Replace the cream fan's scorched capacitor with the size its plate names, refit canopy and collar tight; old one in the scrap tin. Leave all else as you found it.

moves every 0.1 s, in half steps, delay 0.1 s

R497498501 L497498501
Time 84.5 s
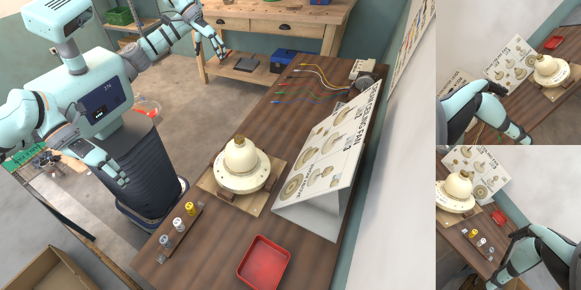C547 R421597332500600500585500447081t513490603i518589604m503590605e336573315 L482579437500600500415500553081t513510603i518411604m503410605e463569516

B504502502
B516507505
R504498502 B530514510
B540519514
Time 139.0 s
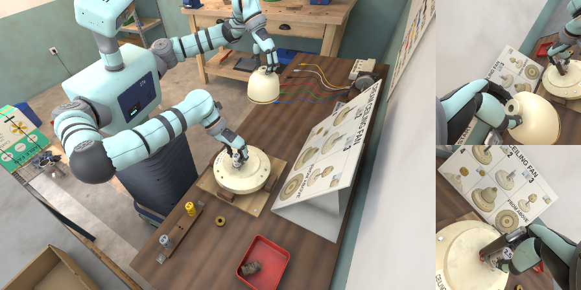C547 R497630364500600500583500444020t511521604i520553606m504554605e423578327 L525587417500600500444500583028t513481605i518441605m504441605e504583497

R496484500t500498500i500503500m500503500
R495474497t501492500i500510500m500509500
R490468488t501488500i500514500m501513500 L495496497
R481472467500502500500t501490500i500512500m501511500 L487496482
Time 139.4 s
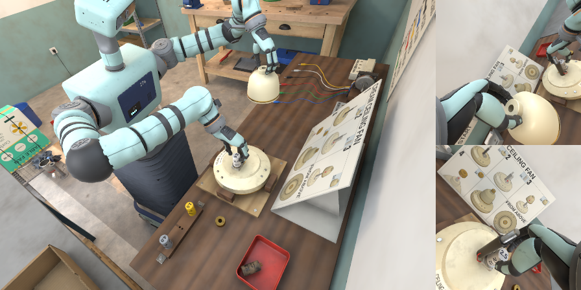C547 R497626364500600500583500444032t512516605i520560606m504561605e422576327 L525586417500600500444500583028t513481605i518441605m504441605e503583498

R471480444500504500500t500495500 L477496463
R464490424500506500500 L466494441
R459498415500506500500 L457492425
R458506414500508500500e439518465 L449492414t503477493i498516496m500507498
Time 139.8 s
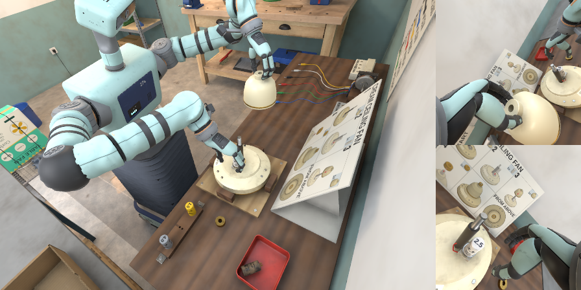C547 R491623350500600500581500441048t512509605i520569606m505569605e412574321 L520586407500600500444500583028t513481605i518441605m504441605e504581491

R459516419500508500500 L447494408t503474491i498518494m500508497
R464536427 L448494406t503471490i499520494m500509497e485490410
R471554439499502502500 L449494409e479494405
R478570456 L448498411
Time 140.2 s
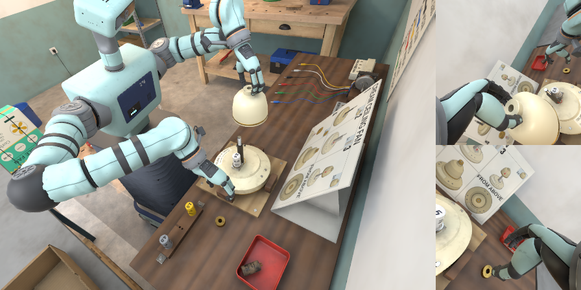C547 R483629333500600500578500438048t512509605i520569606m505569605e399578314 L509585386500600501444499583028t514481604i517440605m504441605e502577473

R484578471 L451508414i499520493
R488568484 L466540441
R492552494 L481570472
R497536501 L492578494
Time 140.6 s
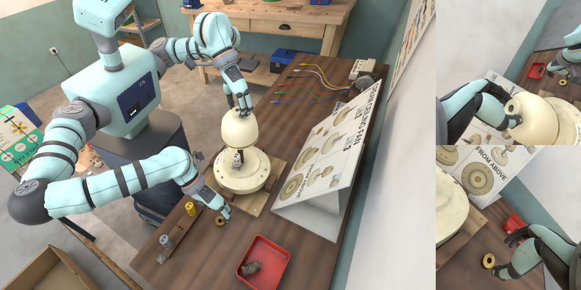C547 R480646326500600500578500437048t512509605i520569606m505569605e394585311 L500592370500600501444499583028t514481605i516441605m504442605e497577457

R501522503 L499570502
R499512502 L500554504
R497506501 L496538503
L497520501
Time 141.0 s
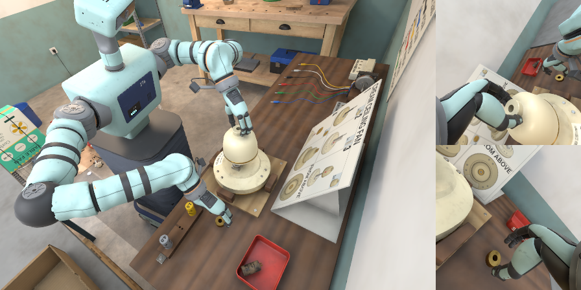C547 R480651326500600500578500437048t512509605i520569606m505569605e395588311 L500606369500600500444500583028t514481605i516441605m504442605e499587458

L498508504
L500502504
Lt501471490
hold
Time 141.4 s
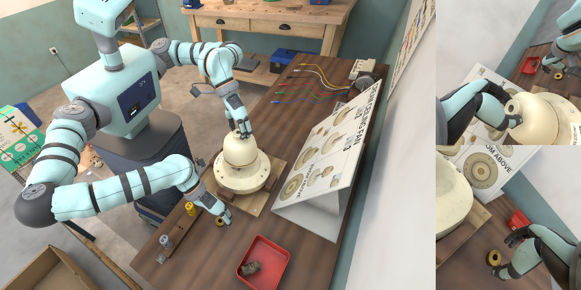C547 R480651326500600500578500437048t512509605i520569606m505569605e395589311 L500609369500600500444500583028t514481605i516441605m504442605e499589458

hold
R498498504
Lt501474491i501517494m500507497
L500496504t501480494i501514496m500505498
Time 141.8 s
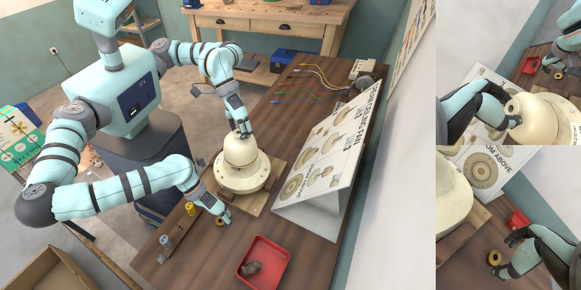C547 R480651326500600500578500437048t512509605i520569606m505569605e395589311 L500609369500600500444500583028t513481605i516441605m504442605e499589458

R499496502 L499496506
hold
hold
hold
Rt501502500i500498500m500498500
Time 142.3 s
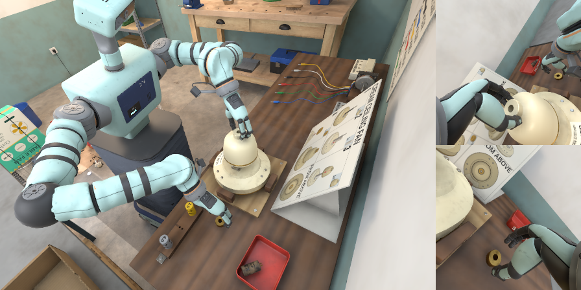C547 R480651326500600500578500437048t512509605i520569606m505569605e395589311 L500609370500600500444500583028t512481604i518441605m503441605e499589459

R499498502t501506500 L498498504
R499502502t500502500i500499500 L498500504
R498504504 L498504504
R498506504 L498504504
R501506503t500499500 L498506504
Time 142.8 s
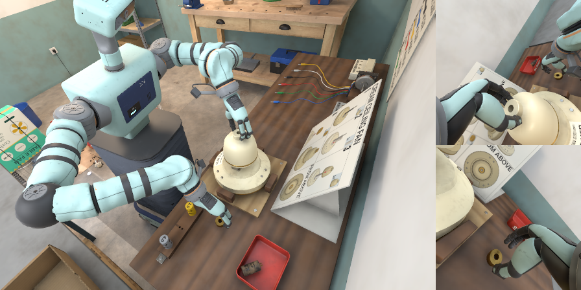C547 R480652326500600500578500437043t513512605i520568606m505568605e395589311 L500610370500600500444500583028t512481604i518441605m503441605e499590459

R501506503 L498508504
R499506502 L498508504
R498506504 L498506504
R498506504 L498506504
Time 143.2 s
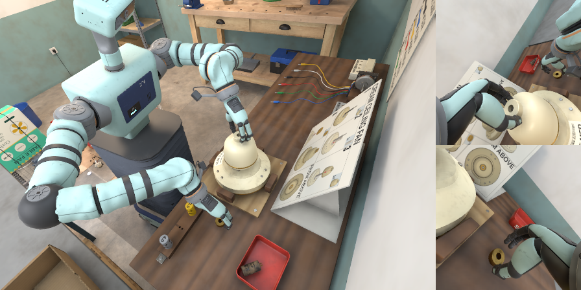C547 R480655326500600500578500437044t513511605i520568606m505568605e395590311 L500612370500600500444500583028t512481604i518441605m503441605e499591459

R499506502 L498508504
R499506502 L498508504
R498506504 L498508504t503480494
R498504504 L498508504
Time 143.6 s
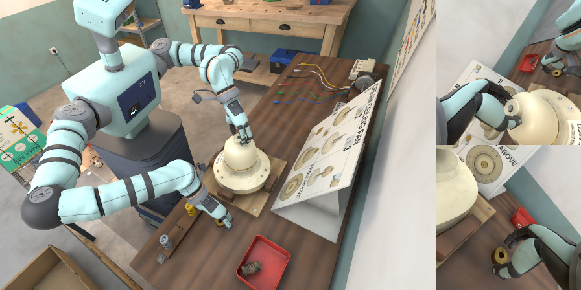C547 R480657326500600500578500437044t513511605i520568606m505568605e395592311 L500614370500600500444500583028t512481604i518441605m503441605e499593459

R498504504 L498508504
R499506502 L498506504
R499504502 L498506504
R498502504 L498504504
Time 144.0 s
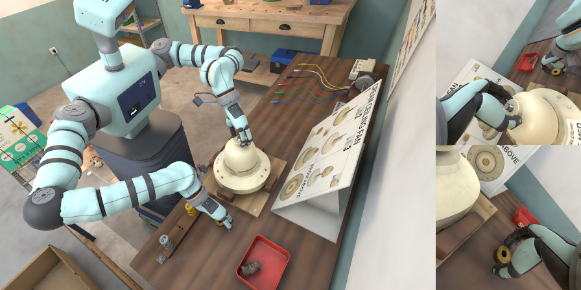C547 R480659326500600500578500437044t513511605i520568606m505568605e396593311 L500617370500600500444500583028t512481604i518441605m503441605e500594460

L498502504
L498500504
R499496502
Lt504477493i499516495m501507498
Lt504474492i499518495m501508498
Lt504472490i499520493m500509497
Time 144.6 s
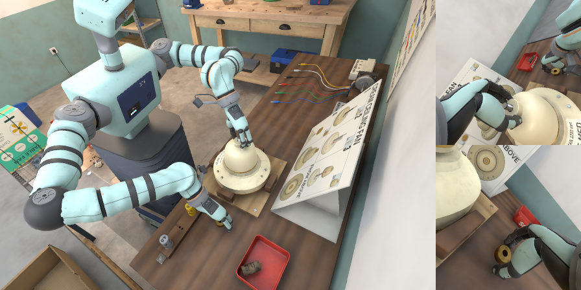C547 R480659326500600500578500437044t513511605i520568606m505568605e396593311 L500618370500600500444500583028t513481604i518441605m504441605e500595460

hold
R500496504
hold
R500496504
hold
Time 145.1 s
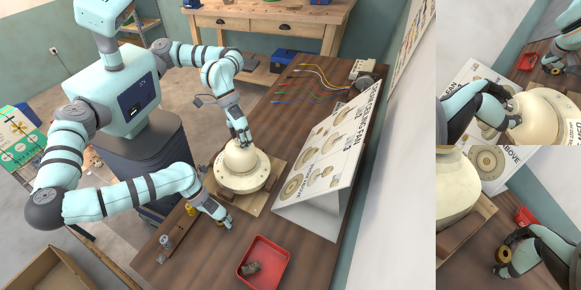C547 R480659326500600500578500437044t513511605i520568606m505568605e396593311 L500618370500600500444500583027t513481604i518441605m503441605e500595460

hold
R499496502t500503500i500497500m500497500 Lt503479494i498515496m501507498
R498496499t500505500i500495500m500495500 Lt501493499i499505499m500502500
Ri500495500m500495500 L498496504t500501500i501500500m500499500
Rt500504500i500494500m500495500 Lt500501500i501499500m500499500
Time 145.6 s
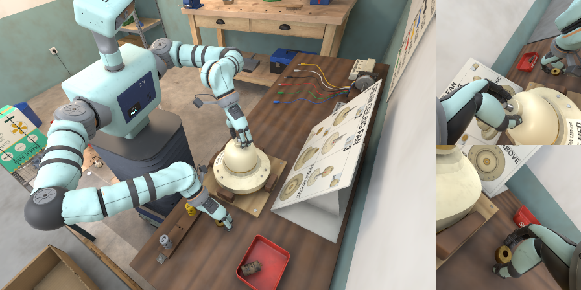C547 R480659326500600500578500437039t513513605i520565606m505565605e396593311 L500618370500600500444500583028t513481604i518440605m503441605e500595460

Rt500504500i500494500m500495500 L498496504t500501500i501499500m500498500
Rt500504500i500493500m500495500 L498492504t500502500i500498500m500498500
Rt500505500i500493500m500495500 L499488502t500506500i500495500m500494500
Rt500500499i500498500m500495500 L499488502t500511500i499489500m500489500
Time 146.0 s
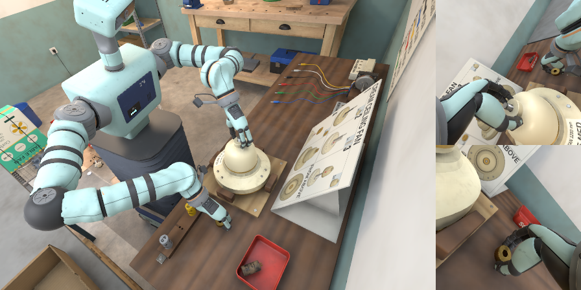C547 R480659326500600500578500437029t513517605i520559606m505559605e396593311 L500617370500600500444500583033t513484605i519438605m503438605e500595460

Rt500505499i500495499m500498499 L498492504t500511500i499489500m500490500
Rt501516496i499491497m500494497 Lt500507500i499494500m500493500
Rt503527492i498487495m500490495
Rt503529490i498486495m500489495
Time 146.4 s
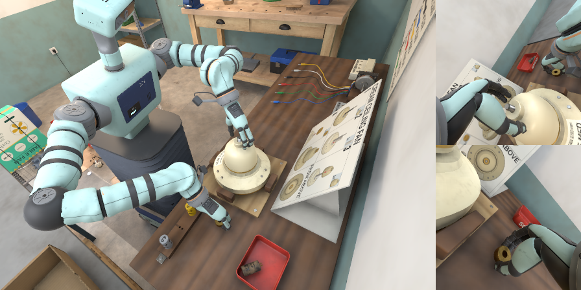C547 R480659326500600500578500437026t512518604i520556606m505556605e396593311 L500616370500600500444500583055t513494605i518427605m503428605e500594460

R498492504i498485495 L499494502
R498476504t503524493i498486496m499491497 L498480504
R501456503t502519495i498489497m499493498 L499464506
R500434504 L501450514
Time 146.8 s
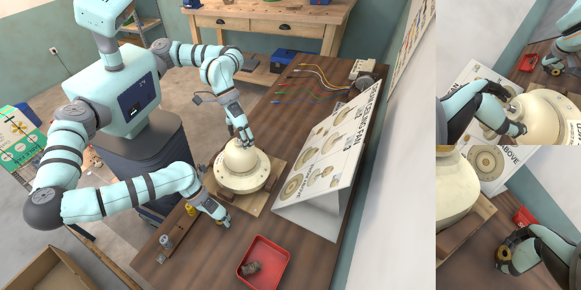C547 R480658326500600500578500437024t512519604i521556605m506556605e395592311 L500615370500600500444500583056t513495605i518427605m503426605e499593459

R501418507t503521494i498488496m500492497 L503444529
R503420511500492500500t503523493i498486496m500490496 L508450557
R504430514500484500500t503526491i498485495m500489495 L513462582
R504440514500476500500t503527491i498484495 L515468594e519498574
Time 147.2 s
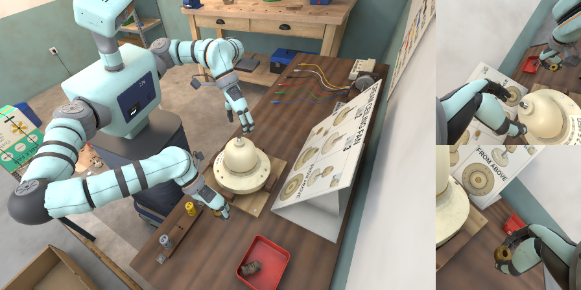C547 R480642327500600500580500439024t512519604i520556606m505556605e394584311 L501604376500600500444500583056t513495605i518427605m503426605e501587465

R505446512500468500500 L516470597e515498578
R507442513500466500500m499489496 L516472597
R506434514500466500500 L515472599
R506432519500466500500 L515472599
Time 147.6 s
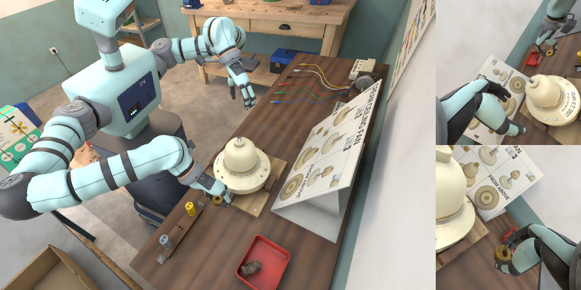C547 R482630329500600500591500458024t512519604i521556606m506556604e391580311 L505598397501600499444501583056t513495605i518427605m503426605e504585483

R506436519500466500500 L515472599
R508442523500468500500 L516470597
R510446524501468498500 L517472595e483496579
R511454526502472501500 L513476582
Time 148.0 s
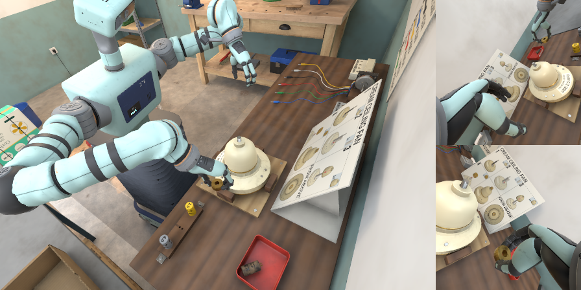C547 R483616334500600500599500483024t512519604i521556606m505556605e390575312 L508592418501600499444501583056t513495605i518427605m503426605e502582504

R512462529502476501500e520470513 L509480564e488498530
R516466538500482500500t504527490e522442523 L507484554e485498542
R526466557e539450528 L508486549
R533470574e553468528 L504484543
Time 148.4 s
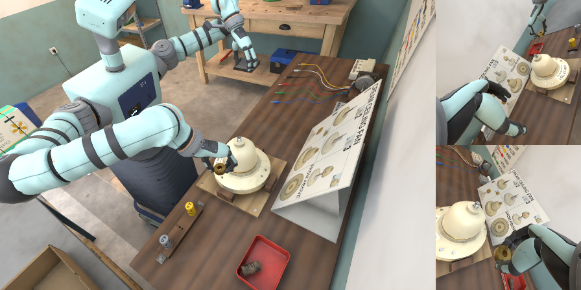C547 R487608340499600500600501502024t512519604i521556606m505556605e394568315 L511588433500600500444500583056t513495605i518427605m503426605e498582517

R535488582 L504490531
R535500578 L504494518
R533504570
R525506559
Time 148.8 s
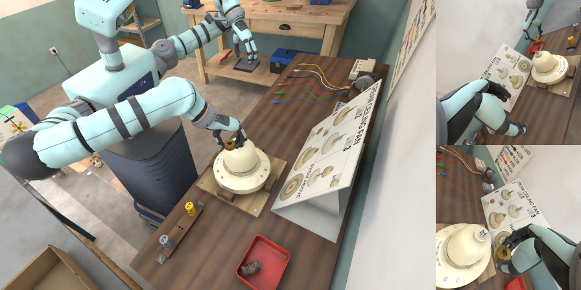C547 R495605357499600500600501502024t513520604i521556606m505556605e406563321 L512586440500600500444500583056t513495605i518427605m503426605e495581522

R517508545 L496496500
R511506531
R506504519
R502504513501500498500
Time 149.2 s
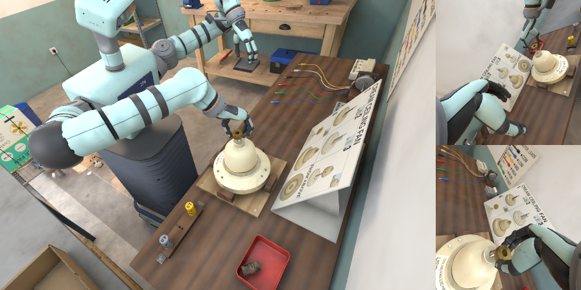C547 R500607368499600500600501502024t513520604i521556606m505556605e414563326 L512586440500600500444500583056t513495605i518427605m503426605e495581523

R502502505
R499498502
hold
hold
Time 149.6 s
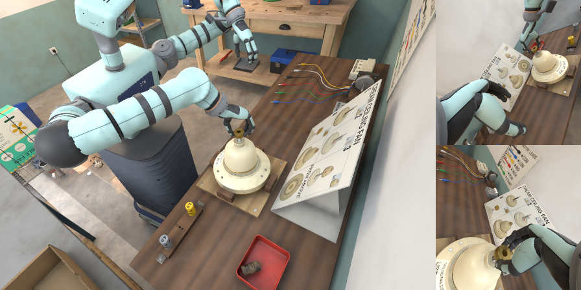C547 R501609370500600500600500502024t513520604i521556606m505556605e415563327 L512586440500600500444500583056t513495605i518427605m503426605e495581523

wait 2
L496496498
R496498498
L496498498
hold
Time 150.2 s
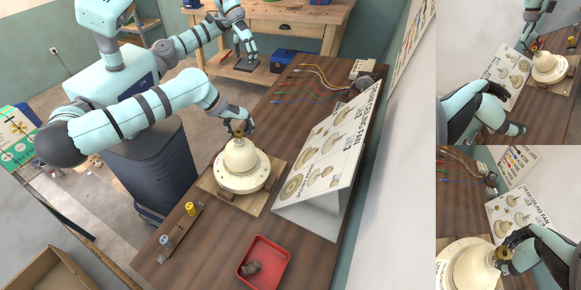C547 R500609369500600500600500502024t513520604i521556606m505556605e415563327 L512586440500600500444500583056t513495605i518427605m503426605e495580522

hold
R496500498
R497502496
R497504496
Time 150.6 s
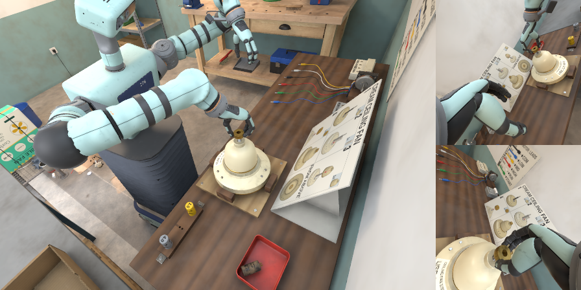C547 R500609369500600500600500502024t513520604i521556606m505556605e415563326 L512587440500600500444500583056t513495605i518427605m503426605e495581522

R499506497
R498508499
R496508500
R496506500
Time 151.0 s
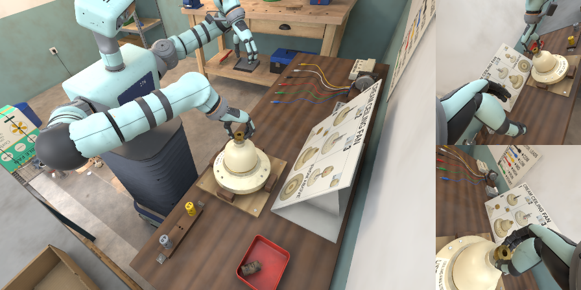C547 R501611369500600500600500502024t513520604i521556606m505556605e415564326 L512587440500600500444500583056t513495605i518427605m503426605e495581522

R497506501
Rt504526491i497483494
R496500498
hold
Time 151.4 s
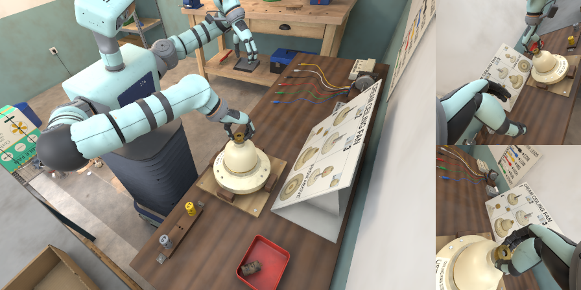C547 R501612369500600500600500502024t513520604i521556606m505556605e415565326 L512586440500600500444500583056t513495605i518427605m503426605e495581522

hold
R496500498500520500500
R496500498500542500500
R496500500499558502500
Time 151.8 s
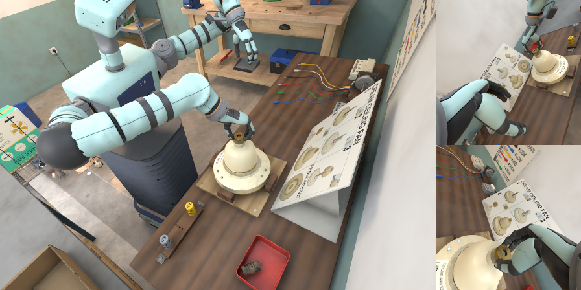C547 R501612369500600500600500492024t514520604i521556606m505555605e416564326 L512587440500600500444500583056t513495605i518427605m503426605e495581522

R496500500499570502500
R497500501500576500500
R497500501500578500500
R496500498497578501500t502527491m500490496
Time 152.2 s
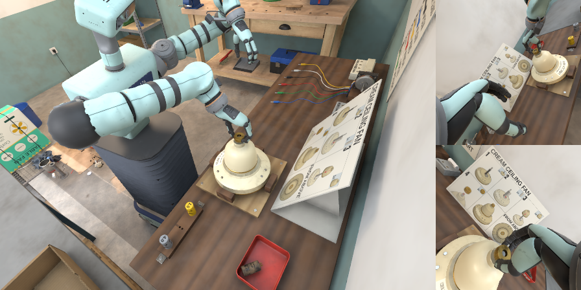C547 R500612369500600501582501443024t514519604i521556606m505555605e421559334 L512586440500600500444500583056t513495605i518427605m503426605e495581522

R498500499497578501500 L498496499
R498500499500578500500
R496500498500576500500
R496500500497562501500
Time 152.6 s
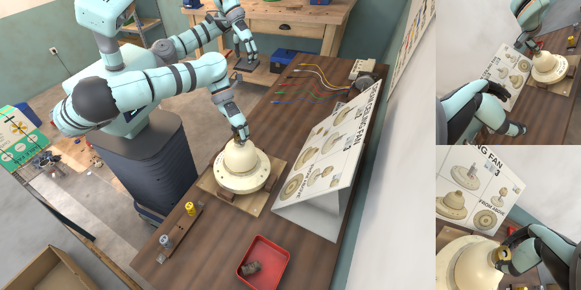C547 R500612369500600501537501407024t512519604i521555605m506555605e429554347 L512586440500600500444500583056t513495605i518427605m503426605e495581522

R497500501497544501500
R498500499500524500500
hold
hold
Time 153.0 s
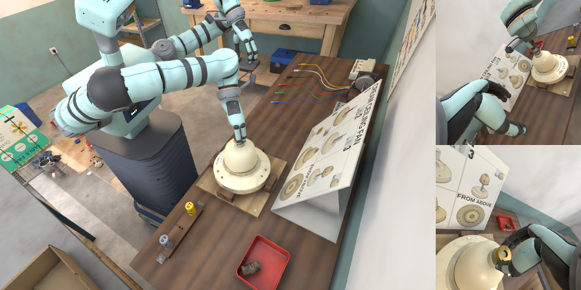C547 R500612369500600501510501400024t511519604i521555605m506556605e434554355 L512586440500600500444500583056t513495605i518427605m503426605e495581522

Rt506528490
Rt505521494i498488496m499492497
Rt502507499i499496499m500497499
R497500496t500499500i500501500m500501500
R498500490i500501500
